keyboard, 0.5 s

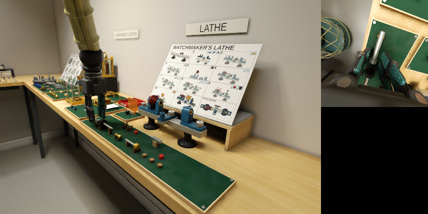R -258 254 717, 0 100 0, 73 0 69, 32. Base. Camera 305, 1 29 96, 100 -3 0

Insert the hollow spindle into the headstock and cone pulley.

> d1 f16
